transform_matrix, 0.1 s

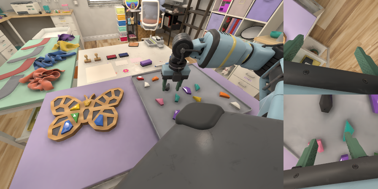R 387 -429 73, 0 0 -100, -67 -74 0, 58. L 414 335 286, 0 0 -100, 0 100 0, 110. Base. Head -43 46. Camera 198 -55 433, 51 -47 -72, -68 -73 0
right matrix: 0.742 -0.670 0.004 0.387 -0.670 -0.742 -0.001 -0.429 0.004 -0.002 -1.000 0.073; gripper: 0.058
left matrix: -1.000 0.000 0.000 0.414 0.000 1.000 -0.001 0.335 0.000 -0.001 -1.000 0.286; gripper: 0.110
base: 0.000 0.000 0.000
head: -0.749 0.800

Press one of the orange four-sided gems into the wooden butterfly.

right matrix: 0.719 -0.695 0.004 0.353 -0.695 -0.719 -0.001 -0.481 0.004 -0.002 -1.000 0.073
left matrix: -1.000 0.000 0.000 0.414 0.000 1.000 0.001 0.336 0.000 0.001 -1.000 0.286
head: -0.747 0.800
